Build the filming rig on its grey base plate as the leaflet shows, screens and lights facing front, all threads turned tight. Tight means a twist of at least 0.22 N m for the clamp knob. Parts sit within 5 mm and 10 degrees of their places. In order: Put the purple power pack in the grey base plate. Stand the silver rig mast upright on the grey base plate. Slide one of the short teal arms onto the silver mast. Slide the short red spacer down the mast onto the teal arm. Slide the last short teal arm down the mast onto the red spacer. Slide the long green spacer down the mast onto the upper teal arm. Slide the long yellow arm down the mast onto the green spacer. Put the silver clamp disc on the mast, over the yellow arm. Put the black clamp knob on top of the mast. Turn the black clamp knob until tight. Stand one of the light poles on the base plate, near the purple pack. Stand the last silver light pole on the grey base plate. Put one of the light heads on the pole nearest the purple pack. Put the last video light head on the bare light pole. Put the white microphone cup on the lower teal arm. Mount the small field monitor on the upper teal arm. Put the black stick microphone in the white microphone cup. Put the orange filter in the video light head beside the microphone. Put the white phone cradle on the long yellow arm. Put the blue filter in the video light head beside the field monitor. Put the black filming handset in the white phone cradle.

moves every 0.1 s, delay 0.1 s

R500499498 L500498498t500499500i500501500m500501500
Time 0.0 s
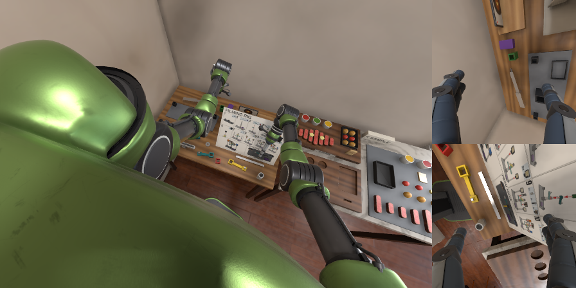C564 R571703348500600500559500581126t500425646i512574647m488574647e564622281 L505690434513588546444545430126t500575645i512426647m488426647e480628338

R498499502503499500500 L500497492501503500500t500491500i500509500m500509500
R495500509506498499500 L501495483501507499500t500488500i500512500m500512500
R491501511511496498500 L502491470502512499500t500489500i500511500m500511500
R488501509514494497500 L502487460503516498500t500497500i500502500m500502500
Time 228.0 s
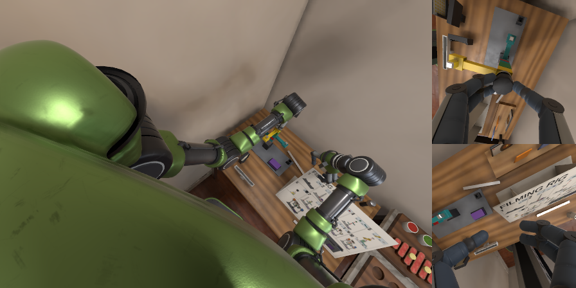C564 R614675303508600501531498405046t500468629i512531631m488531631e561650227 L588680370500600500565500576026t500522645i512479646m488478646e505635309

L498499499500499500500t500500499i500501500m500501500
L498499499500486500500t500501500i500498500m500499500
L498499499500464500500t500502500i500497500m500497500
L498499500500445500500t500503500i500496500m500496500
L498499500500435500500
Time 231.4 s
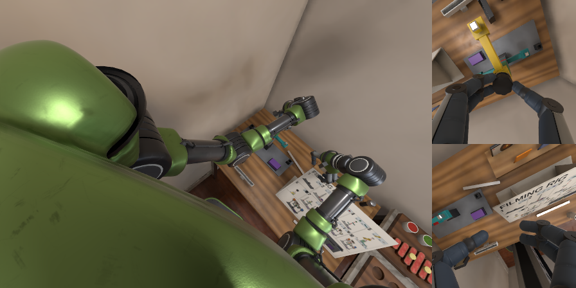C564 R614675303508600501531498405046t500468629i512531631m488531631e561650226 L587680370500600500489500599025t500521644i512478646m488478646e514629309

L499498499
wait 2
L499498499500521500500
L499498499500538500500
L499498499501536500500
L498498499501521499500
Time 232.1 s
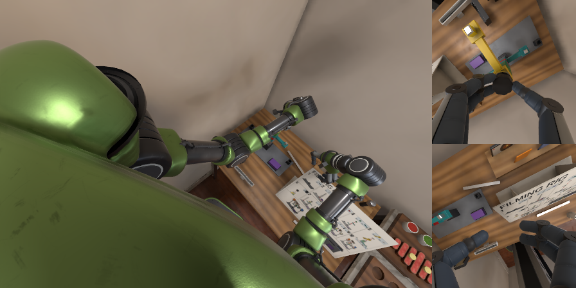C564 R614675303508600501531498405046t500468629i512531631m488531631e561650226 L588680370500600499508501600025t500521644i512478646m488478646e511631309

L499498499
hold
hold
hold
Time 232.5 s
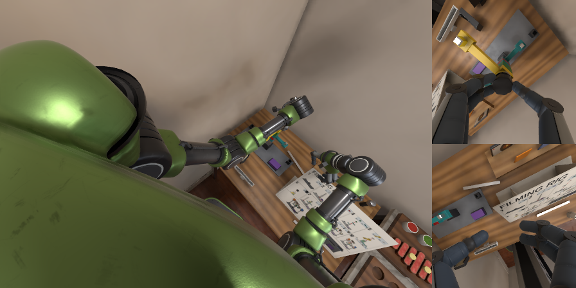C564 R614675303508600501531498405046t500468629i512531631m488531631e561650226 L588680370500600500526500597025t500521644i512478646m488478646e509633308

L499498499500521500500
L499498499501538500500
L499498499501536500500
L499498499501521499500
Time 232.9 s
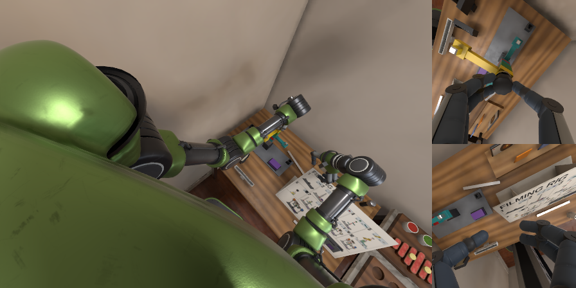C564 R614675303508600501531498405046t500468629i512531631m488531631e561650226 L588680369500600500549500587025t500521644i512478646m488478646e507634308

hold
hold
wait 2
L498498499500500500500t500488496i500511497m500510497
L498498499500499500500t500499500i500501500m500501500
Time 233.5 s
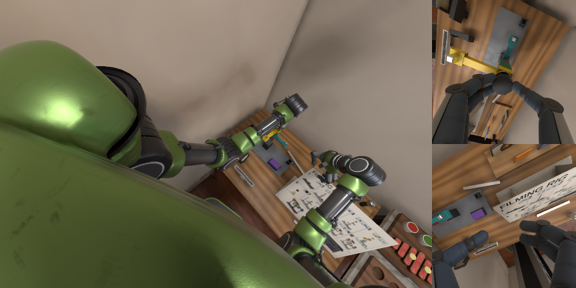C564 R614675303508600501531498405046t500468629i512531631m488531631e561650226 L588680369500600500558500581025t500521644i512478646m488478646e505635308

L498498499500498500500t500501500i500499500m500499500
L499498499500495500500t500502500i500497500m500497500
L498499499500477500500t500503500i500496500m500496500
L498499499500457500500i500496500m500496500
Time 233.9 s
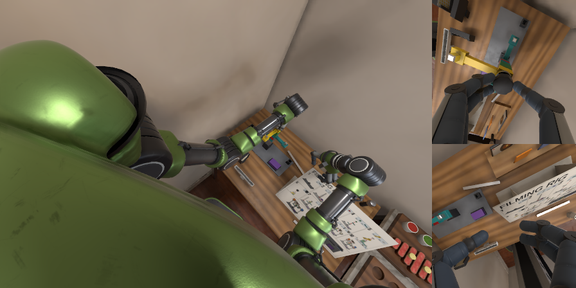C564 R614675303508600501531498405046t500468629i512531631m488531631e561650227 L588680370500600500556500583030t500524645i512477647m488476646e506635308

L498499500500442500500t500502500m500498500
L498499501501436500500
L498499500501434500500
L498499500501434500500t500501500
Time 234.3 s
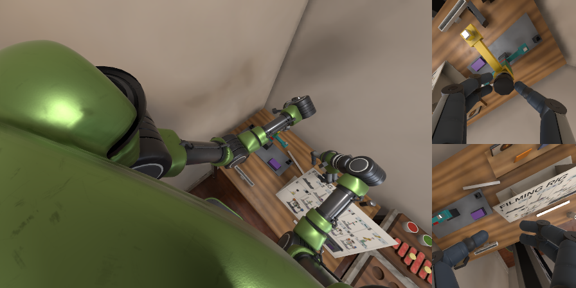C564 R614675303508600501531498405046t500468629i512531631m488531631e561650227 L588680370500600499510501599036t500526645i512473647m488473646e512630309

L498498500500434500500t500502500m500499500
L498498499500438501500
L497497500500456501500t500502500
Li500499500
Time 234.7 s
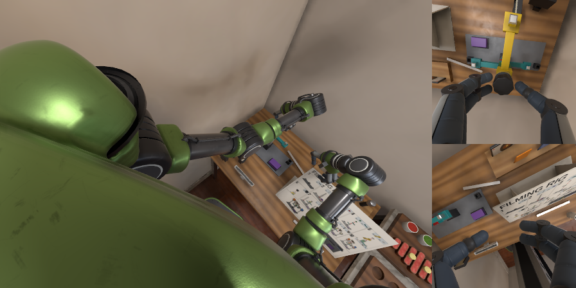C564 R614675303508600501531498405046t500468629i512531631m488531631e561650227 L587680369501600499430501572038t500528645i512473647m488473646e524617314

hold
hold
hold
L498499499
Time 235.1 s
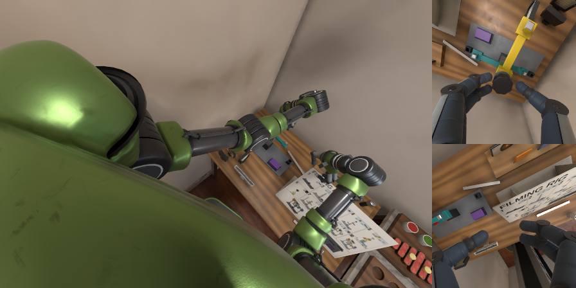C564 R614675303508600501531498405046t500468629i512531631m488531631e561650226 L587679370500600500417500556040t500529645i512472647m488472646e527612317

Lt500496500i500505500m500505500
L499500499500501500500
L498500499500502500500t500496500i500505500
L498499499500503500500t500496500i500505500m500505500
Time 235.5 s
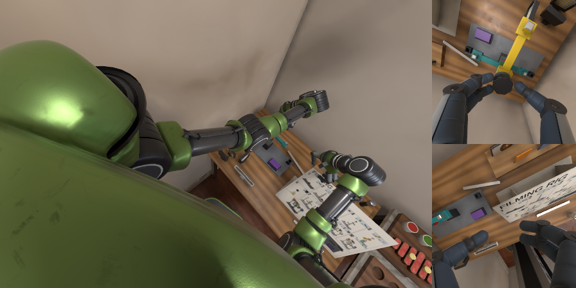C564 R614675303508600501531498405046t500468629i512531631m488531631e561650227 L587680370500600500418500557034t500526645i512475647m488475646e527612317

L498499499500503500500t500496500i500505500m500499500
L498499499500503500500t500496500i500505500m500499500
L498499500501509500500t500496499i500504499m500504499
L498499500501519500500t500486495i500512496m500513497
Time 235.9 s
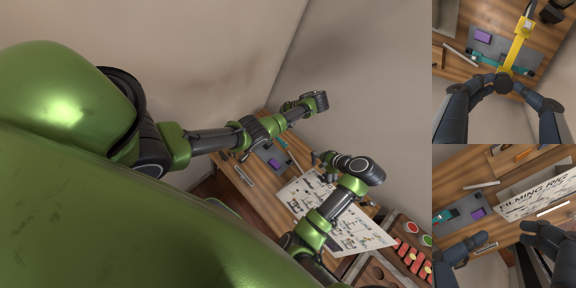C564 R614675303508600501531498405046t500468629i512531631m488531631e561650227 L587680369500600500420500560030t500523645i512478647m488476647e526613316

L499499500500528500500t500482493i500516494m500516495
L499499500500533500500t500482492
L499499500500529500500t500480491i500518493m500516494
Lt500478490i500519492m500518493
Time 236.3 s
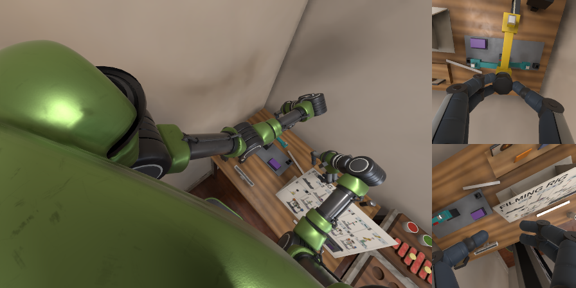C564 R614675303508600501531498405046t500468629i512531631m488531631e561650227 L587680370500600500442500582026t500521644i512479647m488478646e522619313

Lt500477490i500520492m500519493
hold
hold
L498498499500496500500
L498498499500491500500
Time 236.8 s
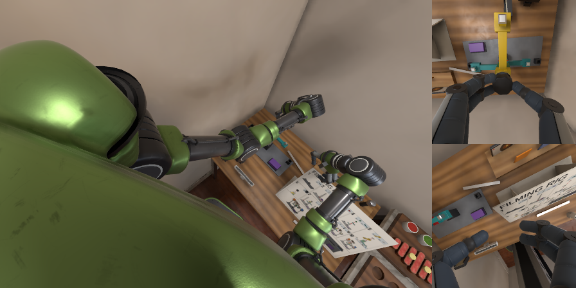C564 R614675303508600501531498405046t500468629i512531631m488531631e561650227 L587680370500600500451500587025t500521644i512479646m488478646e520622312

L498498499500491500500
hold
hold
hold
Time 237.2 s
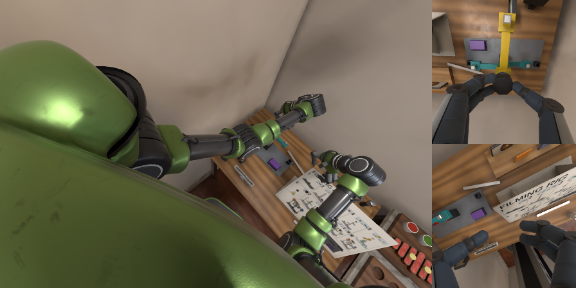C564 R614675303508600501531498405046t500468629i512531631m488531631e561650226 L587680369500600500443500582025t500521644i512479646m488478646e521621313

L498499500501498500500
L498499500501496500500
hold
L498498499500498500500
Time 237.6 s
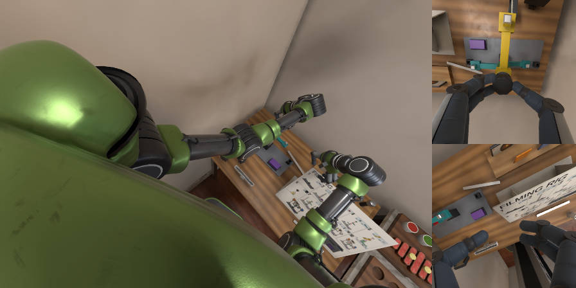C564 R614675303508600501531498405046t500468629i512531631m488531631e561650226 L587680370500600500441500581025t500521644i512479646m488478646e522620313

hold
hold
Lt500483493i500515495m500515495
Lt500494498i500505499m500505499
L499497500t500501500i500499500m500499500
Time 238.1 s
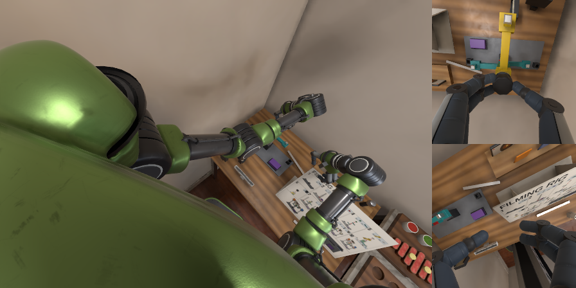C564 R614675303508600501531498405046t500468629i512531631m488531631e561650226 L587680369500600500440500580026t500521644i512479646m488478646e522620313

Lt500502500i500498500m500498500
L499492500t500503500i500497500m500497500
L498486499t500504500i500496500m500496500
L497479499t500509501i500490500m500492500
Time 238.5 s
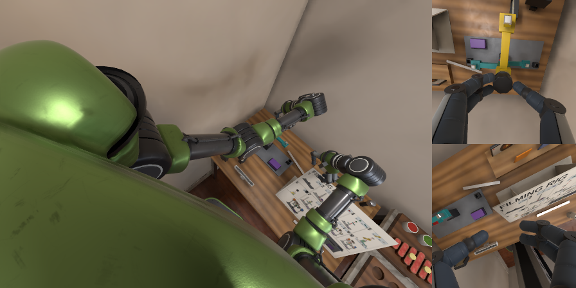C564 R614675303508600501531498405046t500468629i512531631m488531631e561650227 L587678370500600500440500580032t500524644i512476647m488475646e522620313

L496476498i500492500
L491474495501502500500
L486474492502504501500t500503500
L476477486503507501500
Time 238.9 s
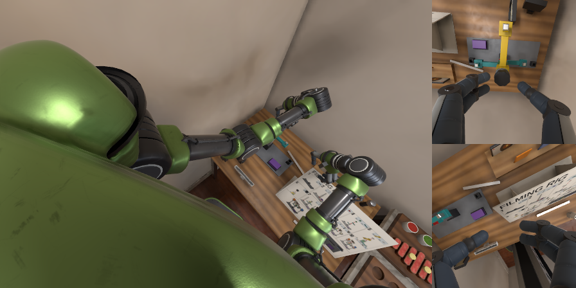C564 R614675303508600501531498405046t500468629i512531631m488531631e561650227 L586671369500600501440500580046t500532645i512468647m488468647e521621313

L468480481505509502500t500501500
L462486478505511503500
L460490477506512503500
L463493480505511503500
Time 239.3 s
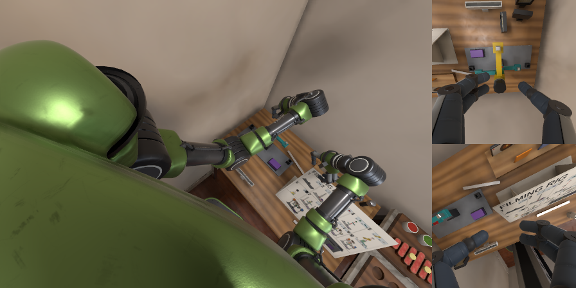C564 R614675303508600501531498405046t500468629i512531631m488531631e561650227 L577664364499600506448494585049t500533645i512468647m488468647e513631306

L470495483504509502500
L481497490
L490499495501502501500
hold
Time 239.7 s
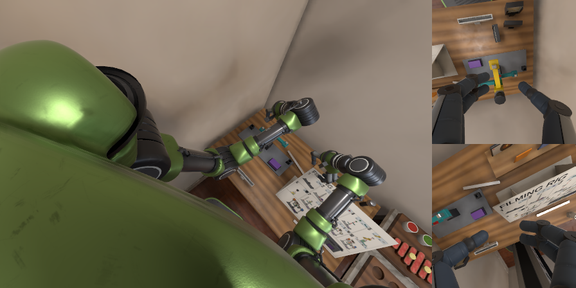C564 R615675304508600501531498405046t500468629i512531631m488531631e561650227 L567662358497599511459489590049t500533645i512468647m488468647e503639300

hold
L499499499
hold
hold
hold
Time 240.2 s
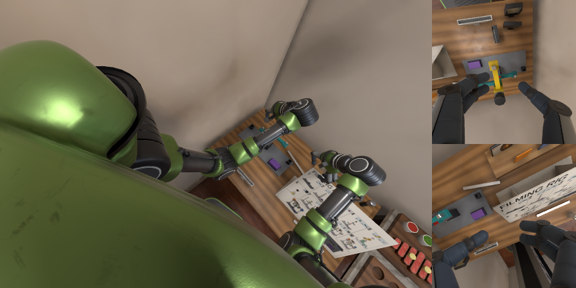C564 R614675303508600501531498405046t500468629i512531631m488531631e561650227 L566662358497599511459488590049t500533645i512468647m488468647e502639300

L499500500
hold
hold
hold
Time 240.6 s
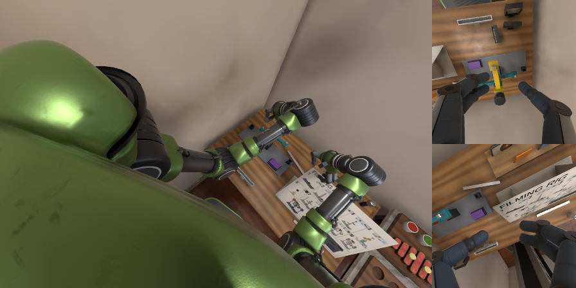C564 R614675303508600501531498405046t500468629i512531631m488531631e561650227 L566663358497599511459488590049t500533645i512468647m488468647e502639300

L499500499
B500500495
B500499487
B501497477
L500499499 B501496468
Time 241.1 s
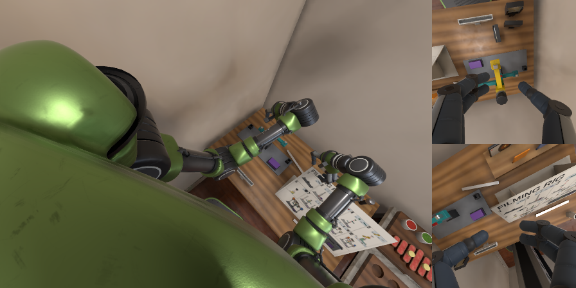C564 R615675303508600501531498405046t500468629i512531631m488531631e561650226 L566663358497599511459488590049t500533645i512468647m488468647e503639299

B501496459
B501495451
B501494444
B501494438
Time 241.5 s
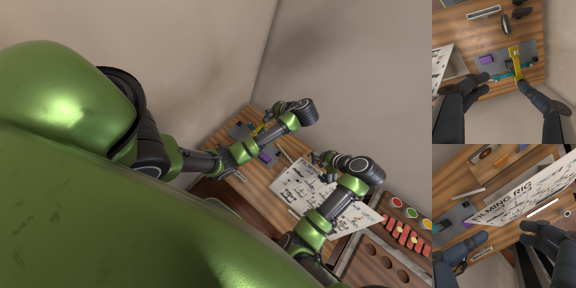C564 R614675303508600501531498405046t500468629i512531631m488531631e561650227 L566663358497599511459488590049t500533645i512468647m488468647e503639299

B502493432
B502493427
B502492424
B501492421
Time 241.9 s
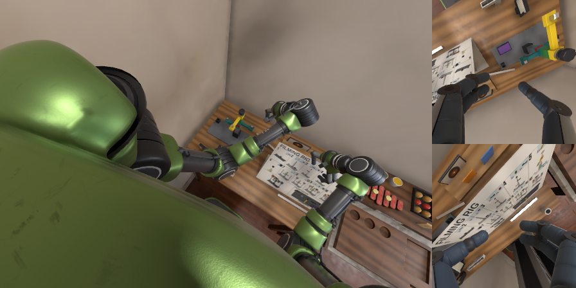C564 R615675303508600501531498405046t500468629i512531631m488531631e561650227 L566663358497599511459488590049t500533645i512468647m488468647e503639300

B501492419
B501492419
B502492420
L498499499 B502492422
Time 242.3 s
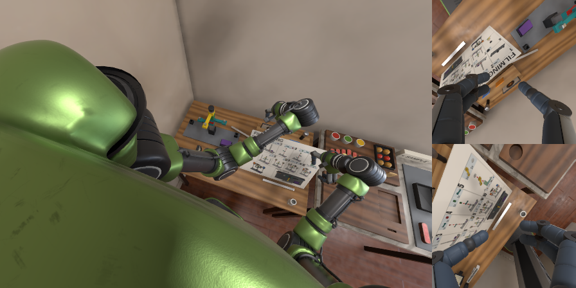C564 R614675303508600501531498405046t500468629i512531631m488531631e561650226 L566663358497599511459488590049t500533645i512468647m488468647e502639299

B502492425
B502492430
B501493435
B501494441
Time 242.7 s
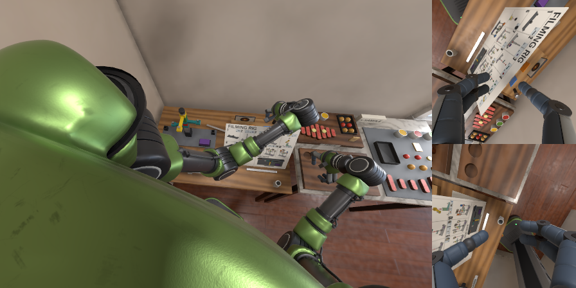C564 R614675303508600501531498405046t500468629i512531631m488531631e561650225 L566663358497599511459488590049t500533645i512468647m488468647e505639299

B501495447
B501496455
B501496464
B501497473
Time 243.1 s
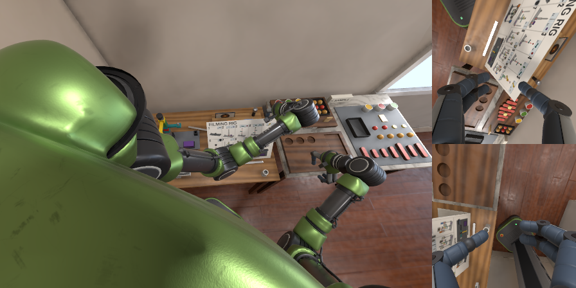C564 R614675304508600501531498405046t500468629i512531631m488531631e561650227 L566662358496599511459488590049t500533645i512468647m488468647e502639300

B501498482
B500499491
hold
hold
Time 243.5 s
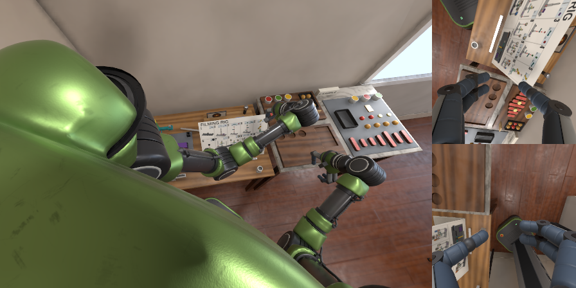C564 R614675304508600501531498405046t500468629i512531631m488531631e561650227 L566663358496599511459488590049t500533645i512468647m488468647e502639300

hold
hold
hold
L495510497500501500500t500499500i500501500m500501500
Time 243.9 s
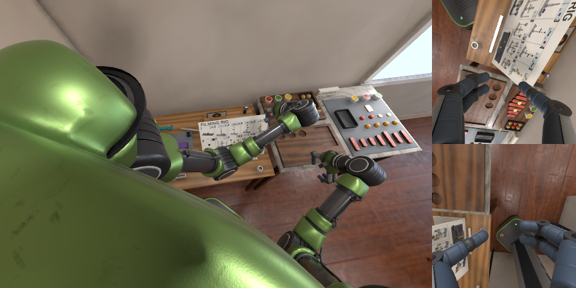C564 R615675303508600501531498405046t500468629i512531631m488531631e561650227 L566663358497599511459488590049t500533645i512468647m488468647e503639300

L490522494501503500500t500497500i500503500m500502500
L483537490501504500500t500500501i500501500m500501500
L479547487501505501500t500500501
L476555485501506501500t500501500
